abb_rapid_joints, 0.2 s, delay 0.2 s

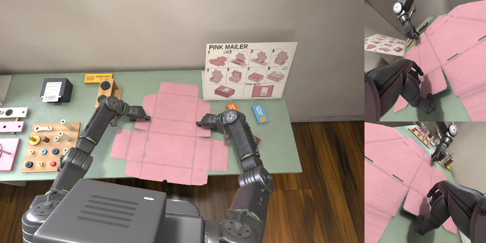R joints 35 27 -40 59 83 -64 -78, 538 -165 24, 2 8 -100, 19 98 8, 31, tips 13 8 92, 13 68 92, 5 37 62, -8 34 56, -18 33 50. L joints 35 21 -31 54 76 -69 -82, 545 162 24, 1 -8 -100, -16 98 -8, 32, tips 12 -8 92, 13 -68 91, 5 -36 62, -8 -34 56, -18 -33 50. Torso joints 894. Base. Camera 133 -88 1042, 39 4 -92, 10 -99 0
T_ROB_R: MoveAbsJ [35.0,26.6,-40.0,58.5,83.5,-63.6,-78.3], vmax, fine, tool0;
T_ROB_R: g_MoveTo 31.3;
T_ROB_R: Set_thumb [12.6,8.2,91.5];
T_ROB_R: Set_index [12.9,67.6,91.6];
T_ROB_R: Set_middle [5.0,36.6,62.2];
T_ROB_R: Set_ring [-8.3,33.8,55.5];
T_ROB_R: Set_little [-18.0,33.0,50.1];
T_ROB_L: MoveAbsJ [34.5,21.4,-30.8,54.5,75.8,-69.5,-82.3], vmax, fine, tool0;
T_ROB_L: g_MoveTo 31.7;
T_ROB_L: Set_thumb [12.2,-7.9,91.7];
T_ROB_L: Set_index [13.3,-67.9,91.2];
T_ROB_L: Set_middle [5.5,-36.4,62.3];
T_ROB_L: Set_ring [-8.4,-33.7,55.6];
T_ROB_L: Set_little [-18.4,-33.0,49.9];
Set_torso [893.8];
Set_base [0.0,0.0,0.0];

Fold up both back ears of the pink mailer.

T_ROB_R: MoveAbsJ [35.1,27.6,-43.3,72.1,76.2,-58.7,-56.4], vmax, fine, tool0;
T_ROB_R: g_MoveTo 26.2;
T_ROB_R: Set_thumb [13.5,13.7,89.3];
T_ROB_R: Set_index [12.6,67.7,91.6];
T_ROB_R: Set_middle [5.0,36.6,62.3];
T_ROB_R: Set_little [-17.8,33.0,50.2];
T_ROB_L: MoveAbsJ [32.1,21.2,-31.9,69.4,68.9,-66.3,-61.8], vmax, fine, tool0;
T_ROB_L: g_MoveTo 26.7;
T_ROB_L: Set_thumb [13.1,-12.8,89.7];
T_ROB_L: Set_index [13.3,-68.1,91.2];
T_ROB_L: Set_middle [5.8,-36.4,62.4];
T_ROB_L: Set_ring [-8.5,-33.8,54.8];
T_ROB_L: Set_little [-18.1,-32.2,49.9];
Set_base [-0.2,0.1,0.0];
